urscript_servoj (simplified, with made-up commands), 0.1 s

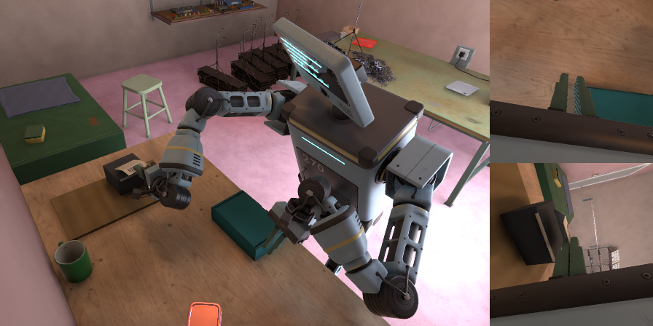R joints 131 17 -141 78 60 -113 45, 601 -394 1039, 10 -99 -10, 2 -10 99, 0. L joints 86 28 -52 130 51 -112 75, 461 100 1025, 51 -13 -85, -5 -99 12, 11. Torso joints 430. Base. Camera 902 460 1772, -52 -57 -63, -77 64 5
right: servoj([2.2882, 0.3054, -2.4667, 1.3549, 1.0512, -1.9694, 0.7824])
right: rq_move(255)
left: servoj([1.5035, 0.4902, -0.9138, 2.2691, 0.8911, -1.9489, 1.3165])
left: rq_move(229)
set_torso([0.430])
set_base([0.000, 0.000, 0.0000])

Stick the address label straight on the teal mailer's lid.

right: servoj([2.3600, 0.2933, -2.4603, 1.5001, 0.9902, -1.9282, 0.7849])
left: servoj([1.6975, 0.3737, -1.0651, 2.1545, 1.2272, -2.0155, 1.5594])
left: rq_move(231)
